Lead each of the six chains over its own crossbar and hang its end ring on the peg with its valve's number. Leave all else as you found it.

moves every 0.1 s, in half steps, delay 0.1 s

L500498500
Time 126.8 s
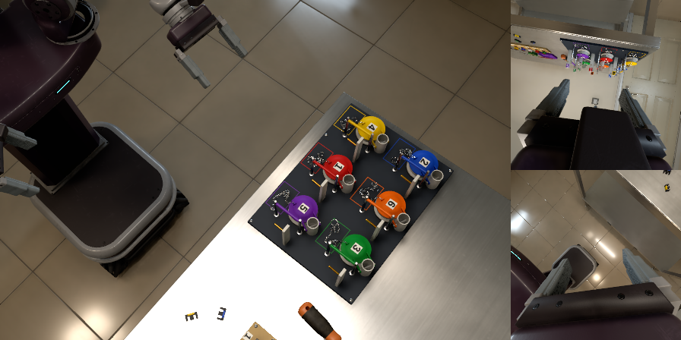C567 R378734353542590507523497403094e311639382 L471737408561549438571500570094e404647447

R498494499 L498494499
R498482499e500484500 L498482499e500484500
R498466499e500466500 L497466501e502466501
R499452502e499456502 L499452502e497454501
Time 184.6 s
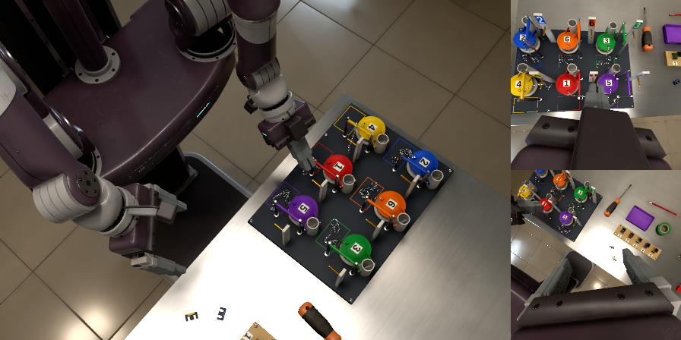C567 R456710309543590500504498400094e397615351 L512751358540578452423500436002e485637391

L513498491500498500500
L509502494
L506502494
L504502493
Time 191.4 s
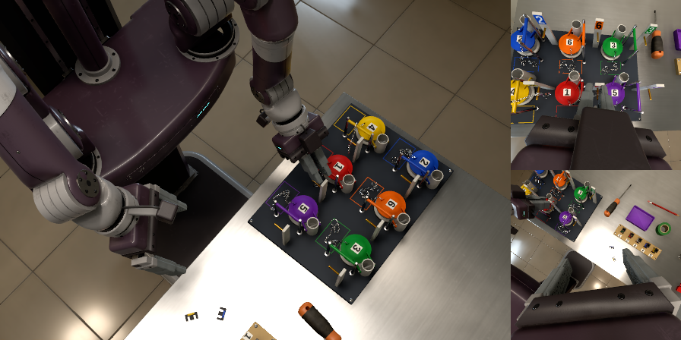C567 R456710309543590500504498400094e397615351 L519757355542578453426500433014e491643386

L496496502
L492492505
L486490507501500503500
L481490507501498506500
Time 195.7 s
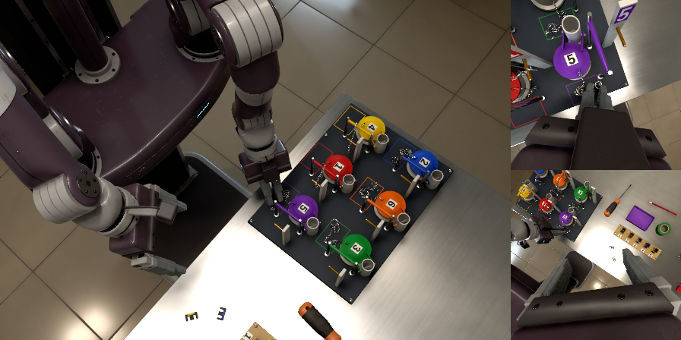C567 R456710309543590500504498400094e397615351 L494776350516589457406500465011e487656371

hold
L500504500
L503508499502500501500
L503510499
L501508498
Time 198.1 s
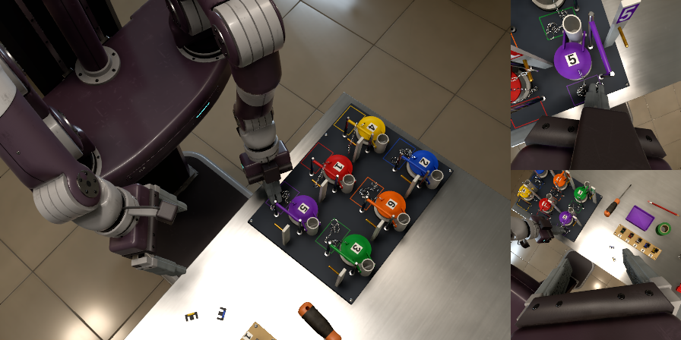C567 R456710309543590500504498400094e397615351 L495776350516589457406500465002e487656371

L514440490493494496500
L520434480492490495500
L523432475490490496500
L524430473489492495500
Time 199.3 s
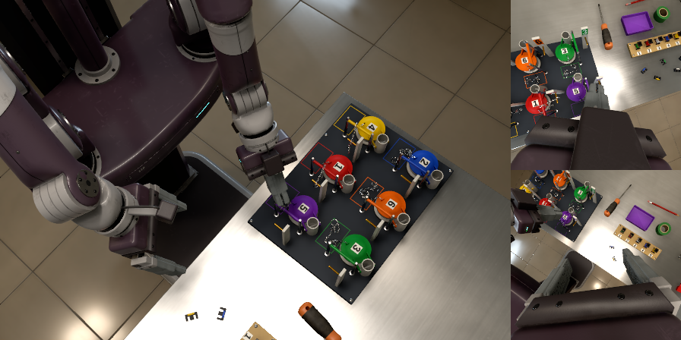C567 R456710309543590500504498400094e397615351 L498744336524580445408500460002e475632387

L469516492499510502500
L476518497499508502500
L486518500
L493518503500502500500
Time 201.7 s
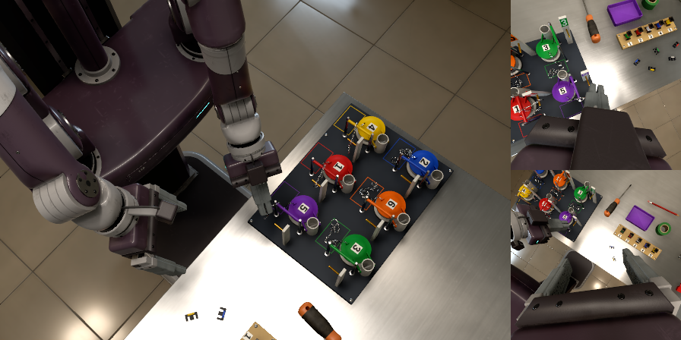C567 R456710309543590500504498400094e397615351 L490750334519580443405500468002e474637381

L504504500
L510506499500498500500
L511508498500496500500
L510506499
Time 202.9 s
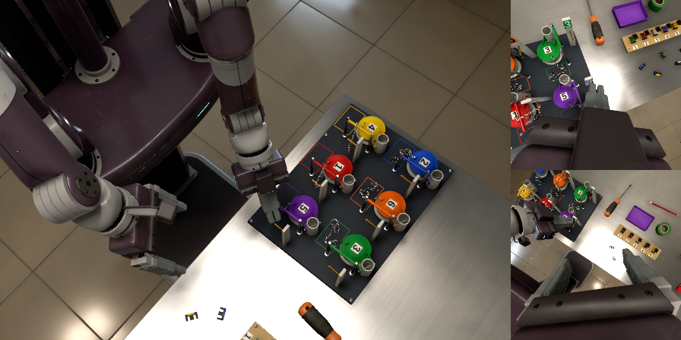C567 R456710309543590500504498400094e397615351 L494754331521580444406500466002e477640378

L510500492500498500500
L514500493500496500500
L513504499
L507510504500498500500
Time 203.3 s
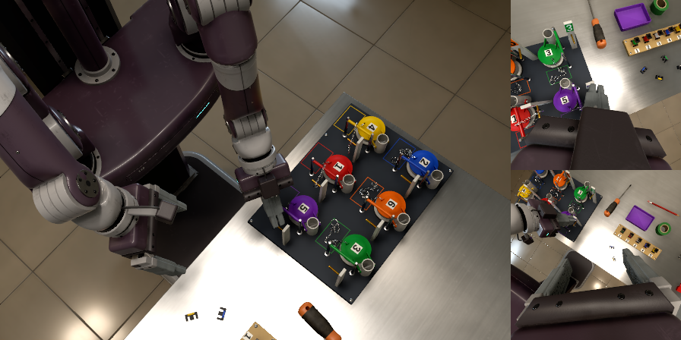C567 R456710309543590500504498400094e397615351 L496754329522580444407500464002e478641377

L504512509500498500500
L502510511
L500506507
hold
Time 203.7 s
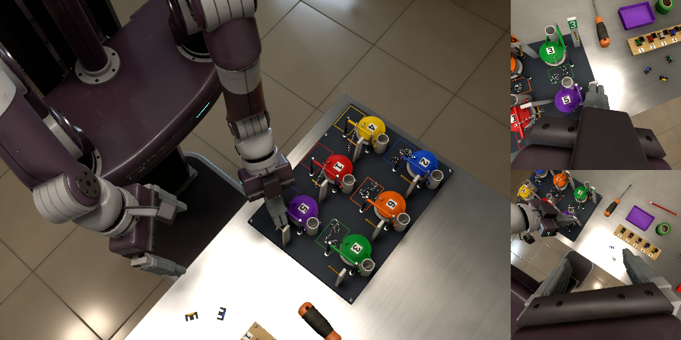C567 R456710309543590500504498400094e397615351 L498756331523580444407500463002e479643376

hold
hold
hold
hold
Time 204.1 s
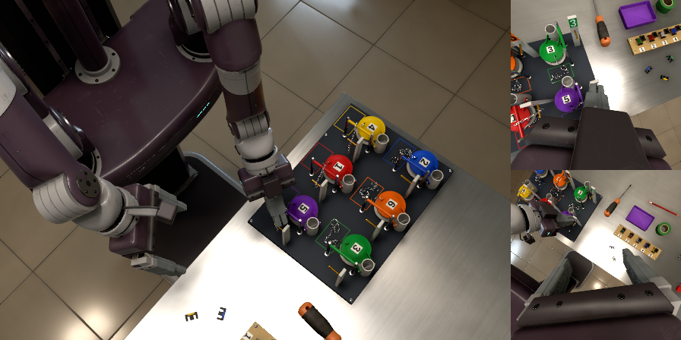C567 R456710309543590500504498400094e397615351 L497757331523580444407500463002e479643375

hold
hold
hold
hold
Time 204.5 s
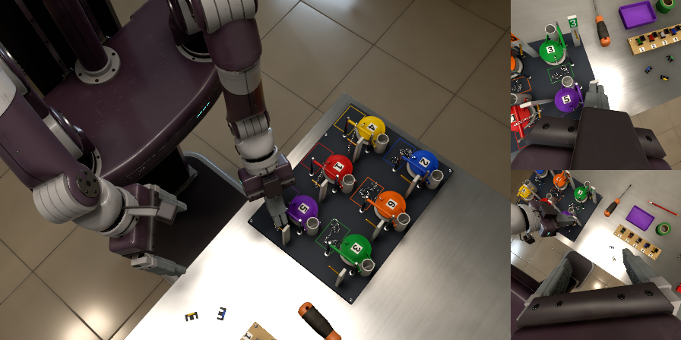C567 R456710309543590500504498400094e397615351 L497757331523580444407500463002e479643375

hold
hold
hold
hold
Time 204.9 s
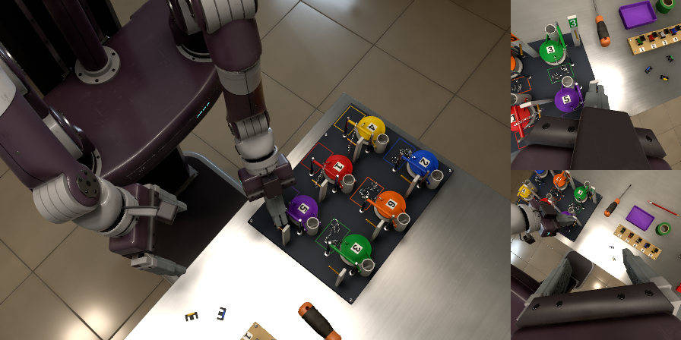C567 R456710309543590500504498400094e397615351 L497757331523580444407500463002e479643375

hold
hold
hold
hold
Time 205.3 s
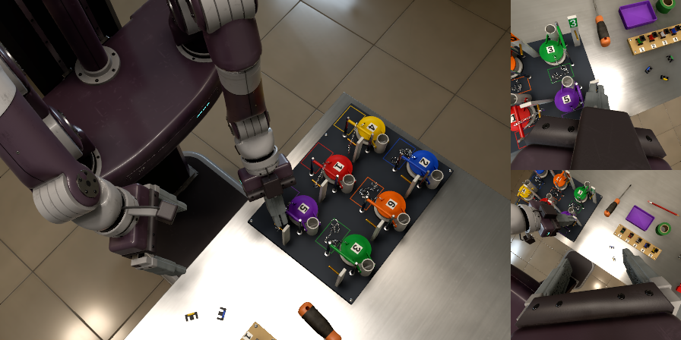C567 R456710309543590500504498400094e397615351 L497757331523580444407500463002e479643375

hold
hold
hold
hold
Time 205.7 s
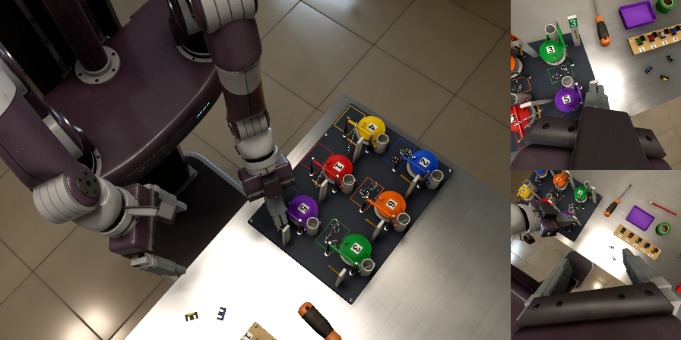C567 R456710309543590500504498400094e397615351 L497757331523580444407500463002e479643375

hold
hold
L501498503500500500512
hold
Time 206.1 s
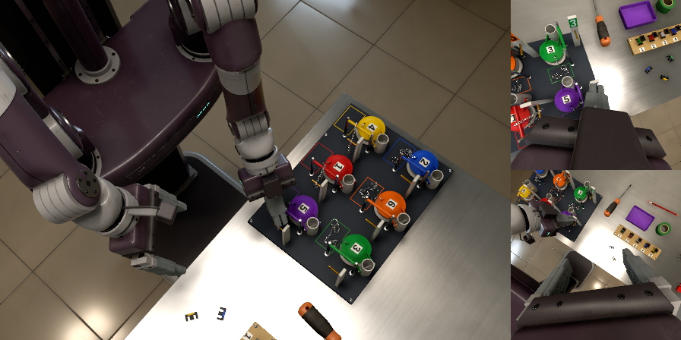C567 R456710309543590500504498400094e397615351 L497757331523580444407500463002e479643375

hold
L500500500
hold
hold
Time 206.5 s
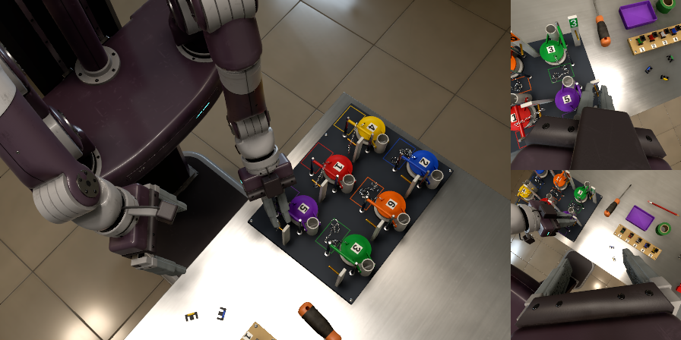C567 R456710309543590500504498400094e397615351 L498757331523580444407500463014e479643375

hold
L496494502
L494488506
L495478511
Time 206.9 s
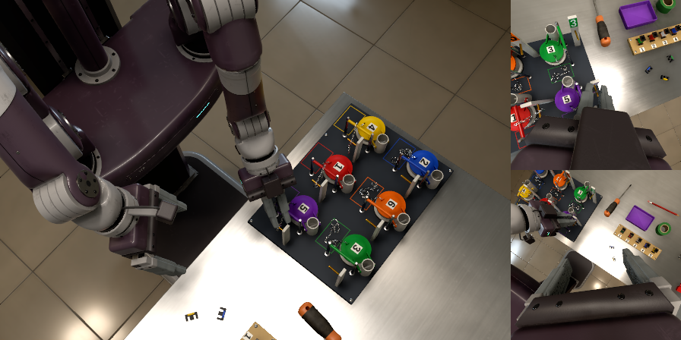C567 R456710309543590500504498400094e397615351 L497757331523580444407500463014e479643376

L505472518501498498500
L528474530502492497500
L554480542500486496500
L576488551502478494500
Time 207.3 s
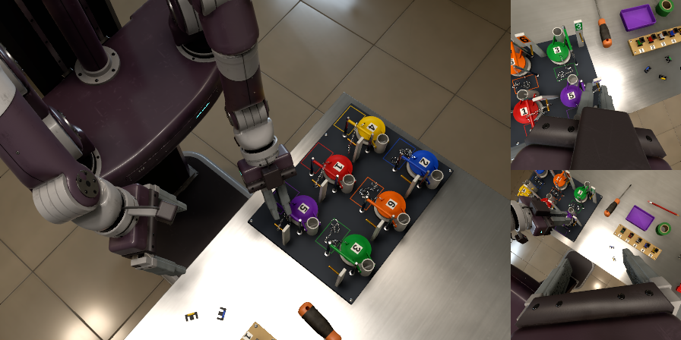C567 R456710309543590500504498400094e397615351 L499752335525580445408501460014e479638380

L591496558503474492500
L598498562504474490500
L599498564505474492500
L598498562505472492500
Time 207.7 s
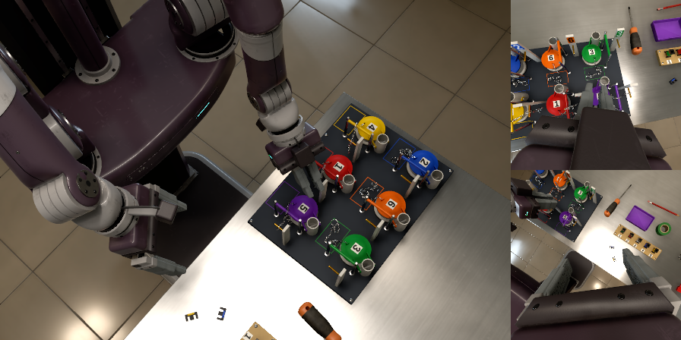C567 R456710309543590500504498400094e397615351 L517750346537579451416506446014e486637387

L598500562505474492500
L597500564505476492500
L599498564507476493500
L599500564507476493500
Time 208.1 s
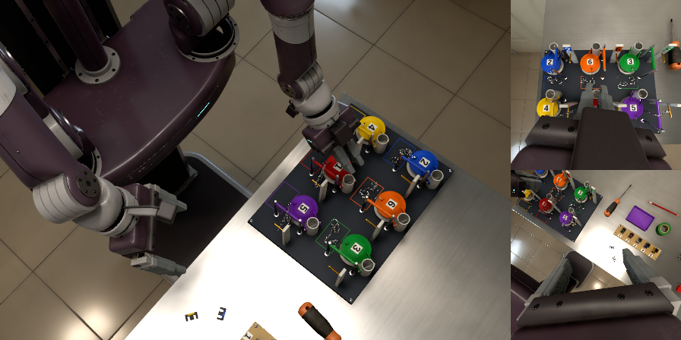C567 R456710309543590500504498400094e397615351 L538750359548579461427512433014e495638393

L596500561509478494500
L590502560509482496500
L580504553509486501500
L561512539511490509500
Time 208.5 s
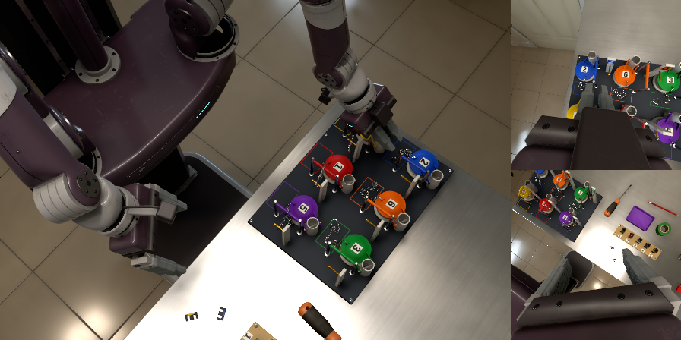C567 R456710309543590500504498400094e397615351 L558751371555579473438517424014e503641398

L537522524513494520500
L517532511513496527500
L505536503515498533500
L502536501515500536500e530528486
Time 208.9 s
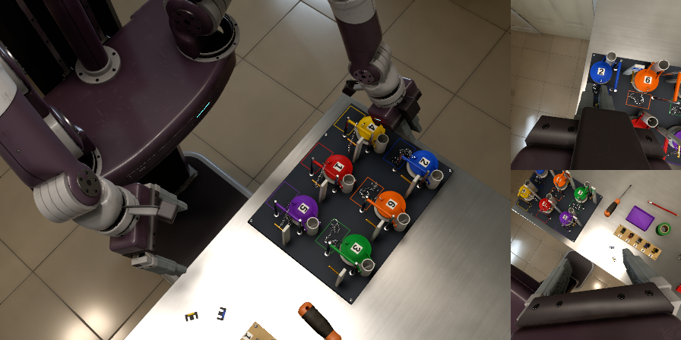C567 R456710309543590500504497400094e397615351 L567755377545587482439516422014e510644399

L502536501515500536500e532534487
Re500498500 L501534503513500535500e535540487
L499532502511500531500
L499524502508500524500
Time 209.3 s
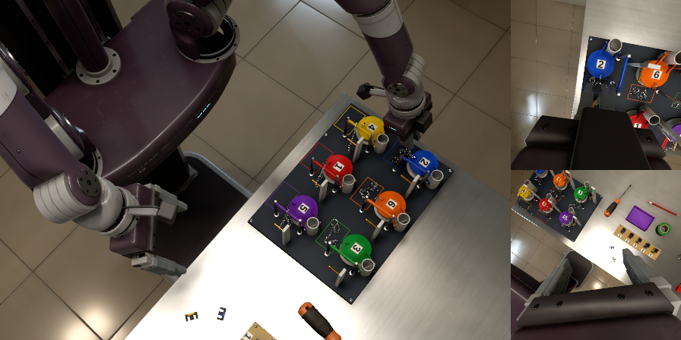C567 R456710309543590500504497400094e396615351 L567763377521597492436508424014e518651396

L497516501506500516500
L497506501
L497500501502500501500
hold
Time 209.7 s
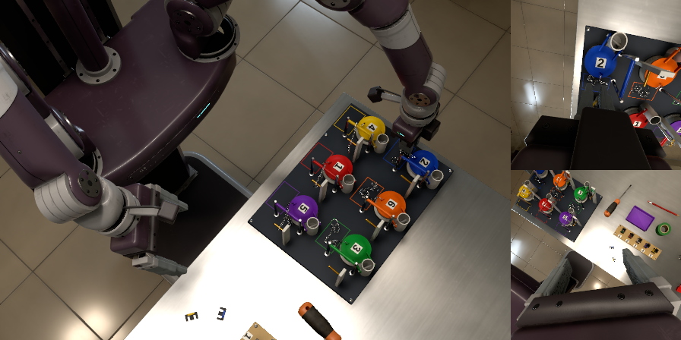C567 R457710309543590500504498400094e396615351 L567767377508600497435503424014e522656394

hold
hold
L499502502497500498500
L495506504492500495500
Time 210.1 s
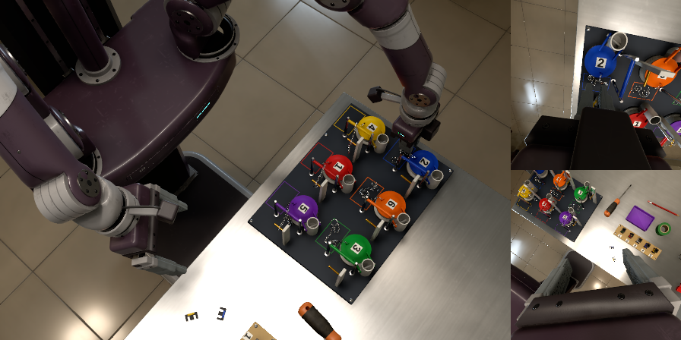C567 R457710309543590500504498400094e396615351 L567767377508600497435503424014e522656394

L494510506486498489500
L492514509482498484500
L492516512480500480500
L494520513481500481500
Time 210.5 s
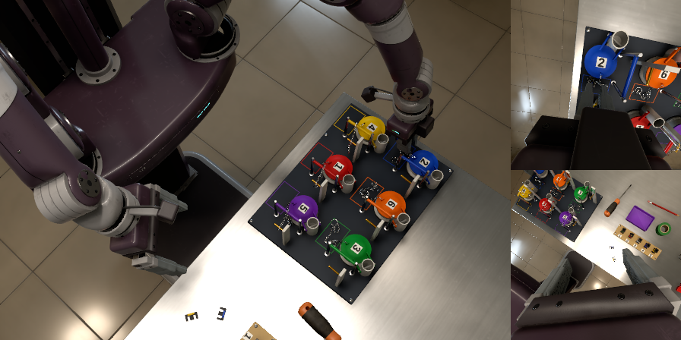C567 R457710309543590500504498400094e396615351 L567770378515598488436501423014e521656397

L496522510485498483500
L497522505489498488500
L497516501494500494500
L501510498
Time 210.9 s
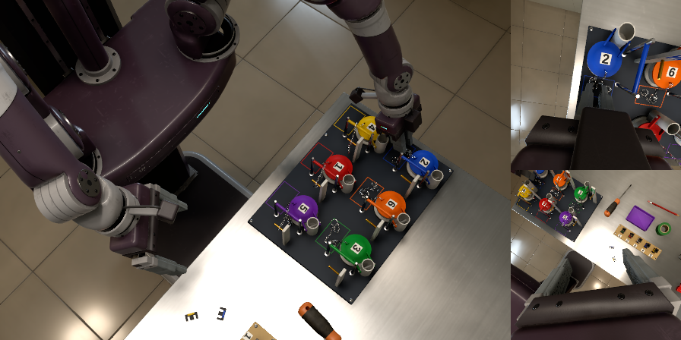C567 R456710309543590500504498400094e396615351 L566775380527594478436500423014e514663403

L502504497
hold
hold
hold
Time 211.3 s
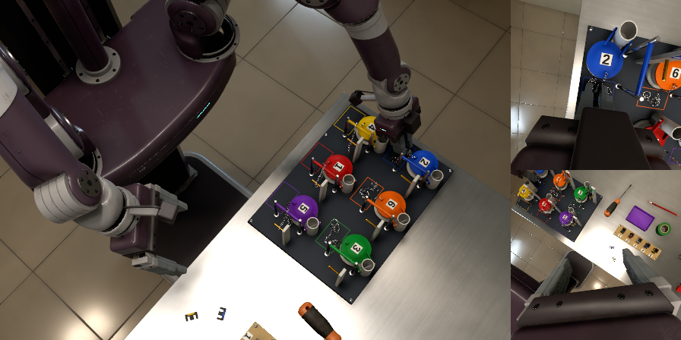C567 R456710309543590500504498400094e396615351 L566776379527593477436499423014e514665403

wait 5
L498504499501502498500
L501510498
L501510498
L501508498
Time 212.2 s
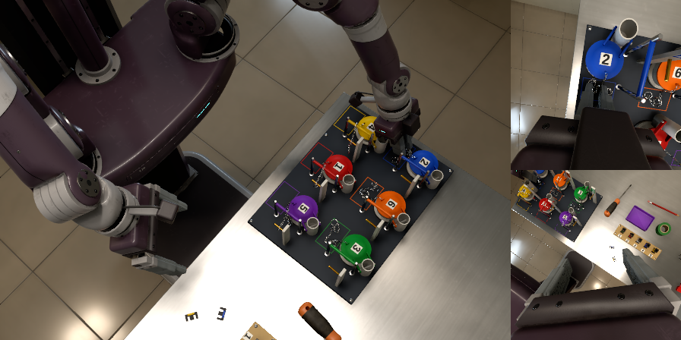C567 R456710309543590500504498400094e396615351 L567778379527593477436500424014e514666403

L501506498
L501504498
L500504500
L500502500
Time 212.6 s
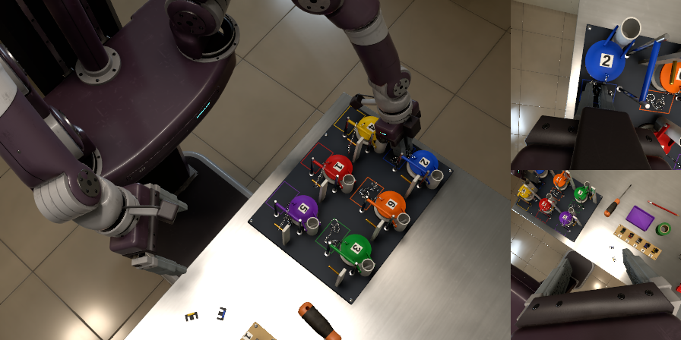C567 R456710309543590500504498400094e396615351 L567779379528593477436500424014e515668402

hold
hold
L498500499500500500486
hold
hold
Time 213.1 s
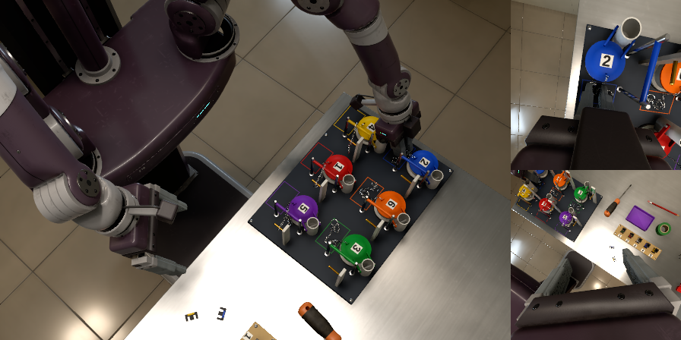C567 R456710309543590500504498400094e396615351 L567780379528593477436500424006e515668402

hold
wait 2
L499496502
L496492502
L494480506502498501500
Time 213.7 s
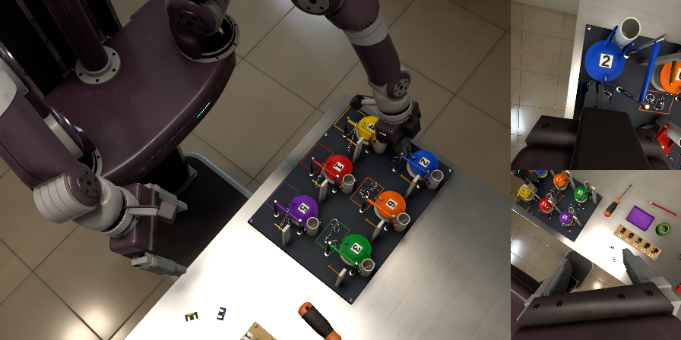C567 R456710309543590500504498400094e396615351 L567779379528593477436500424003e515668402

L491470506
L494460501505496508500
L500456496507492514500
L505458489511490519500
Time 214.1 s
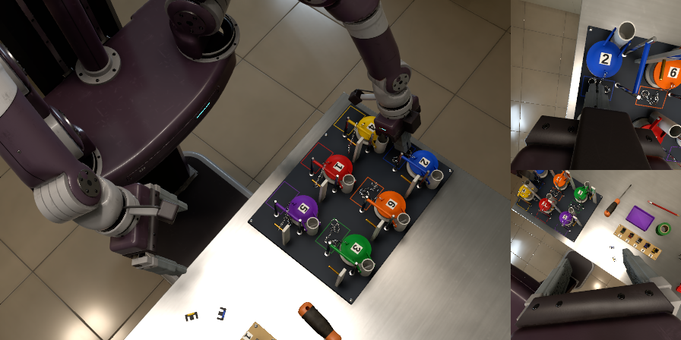C567 R456710309543590500504497400094e396615351 L566774379526594479437500422003e515661402

L508464484513490520500
L509464482516488520500
L512458481515486514500
L511450483510486504500
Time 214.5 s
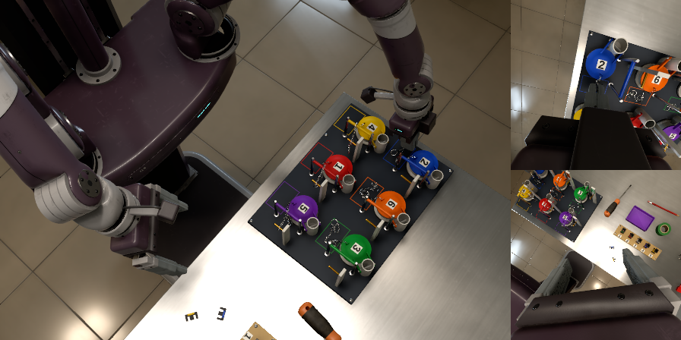C567 R457710309543590500504498400094e396615351 L568766376514598489443499418003e523652396

L507446481501486491500
L507442478493488481500
L505440477486488474500
L501442477484490473500
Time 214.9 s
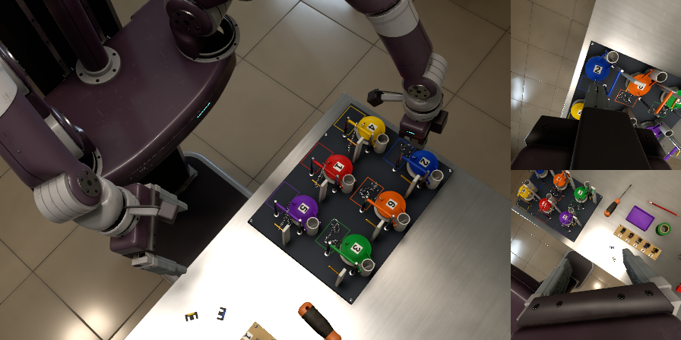C567 R457710309543590500504498400094e396615351 L570755372519598492452502412003e518646394

L495448475482494472500
L488458471486500474500
Re501500498 L479470470488504478500e458484502
Re500498500 L470484469491508485500e452504505
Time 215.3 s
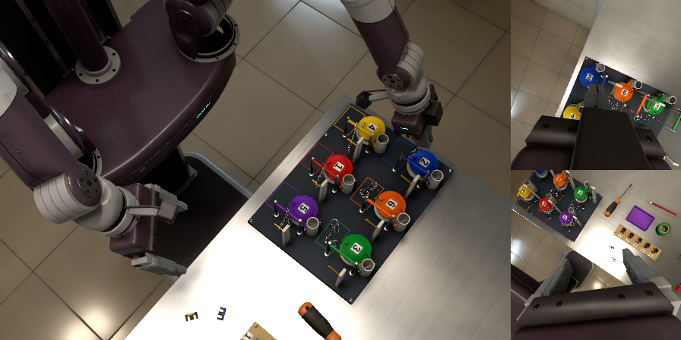C567 R456710309543590500504498400094e396615351 L569744367538591482456501410003e509637395

Re500498500 L462496474493508488500e447518509
Re500498500 L458508480497508493500e454522509
Re500498500 L461514487499506497500e468520506
L469518492500504500500e481516500
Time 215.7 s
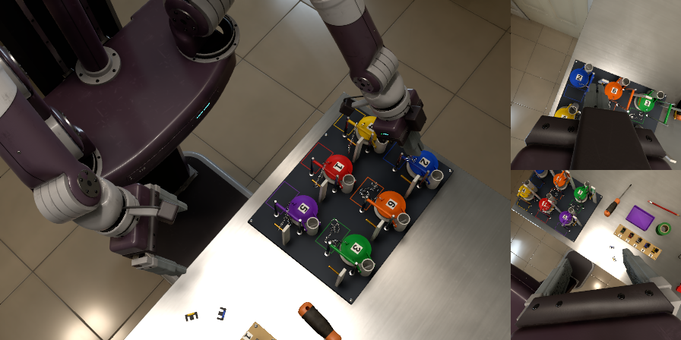C567 R456710309543590500504498400094e397615351 L563743362545586475451500413003e499640397

Re498502503 L481518497e487516501
L488514500502502501500
L496508500
hold
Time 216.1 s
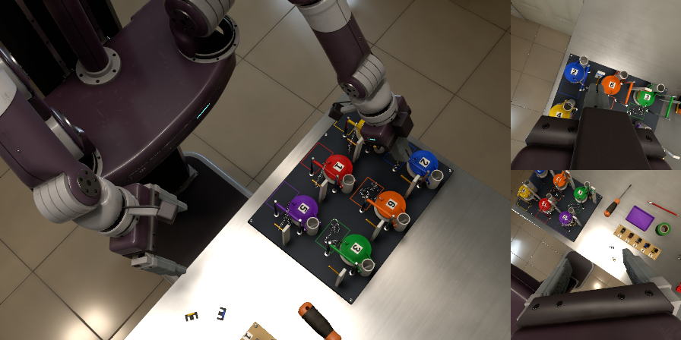C567 R456710309543590500504497400094e396615351 L559747361544586474449500414003e496643398

L497500501
L497500501
hold
hold
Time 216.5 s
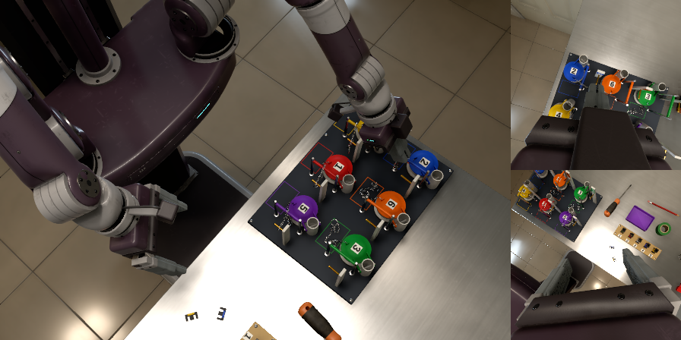C567 R456710309543590500504498400094e396615351 L558747361544586474449500414003e495644398

hold
hold
hold
hold
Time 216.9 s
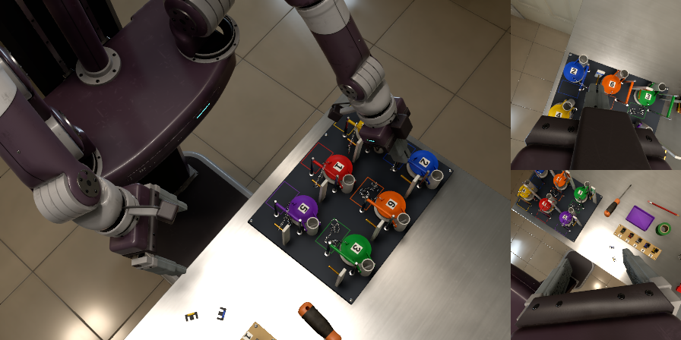C567 R456710309543590500504498400094e396615351 L559748361544586474449500414003e495645398

hold
hold
hold
hold
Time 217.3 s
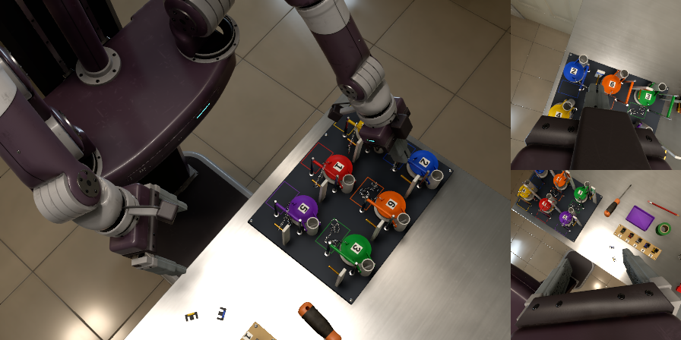C567 R456710309543590500504498400094e396615351 L559748361544586474449500414003e495645398

hold
hold
hold
hold
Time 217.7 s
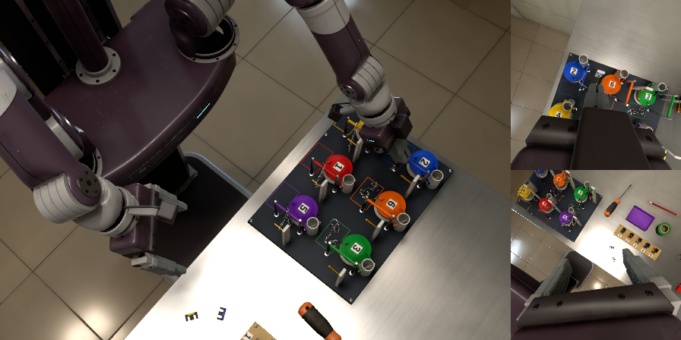C567 R456710309543590500504498400094e396615351 L559748361544586474449500414003e495645398

hold
hold
hold
hold
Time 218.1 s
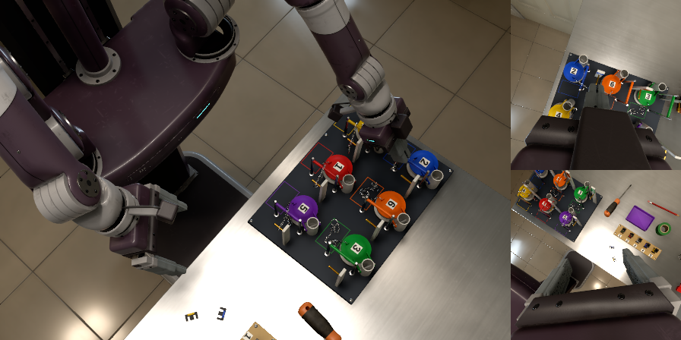C567 R456710309543590500504498400094e396615351 L559748361544586474449500414003e495645398

hold
hold
hold
hold
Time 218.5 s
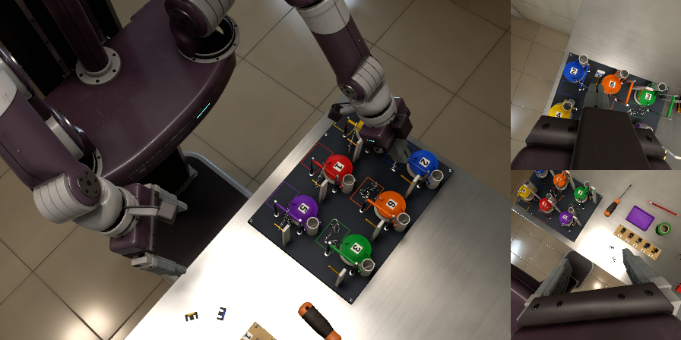C567 R456710309543590500504498400094e396615351 L559748361544586474449500414003e495645398

hold
hold
hold
hold
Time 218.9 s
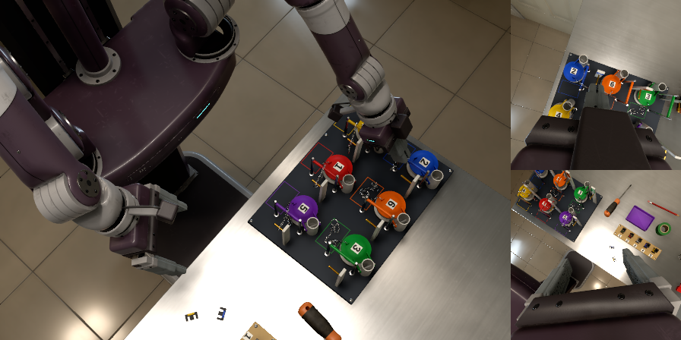C567 R456710309543590500504498400094e396615351 L559748361544586474449500414003e495645398

L500496496
L504496490
L505496489500502500500
L505494489
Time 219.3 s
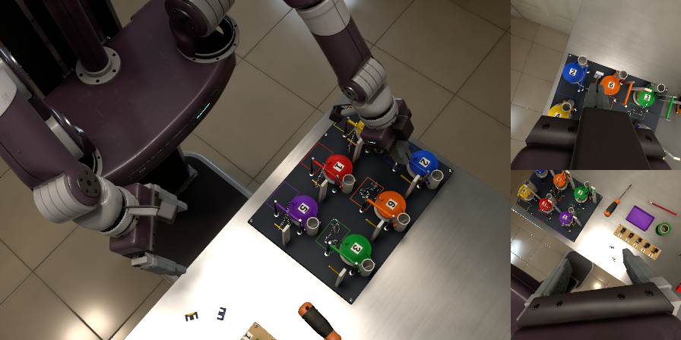C567 R456710309543590500504498400094e396615351 L559747359544586474449500414003e495645398

L505498492
L509500494
L508504495
L507504497498500499500
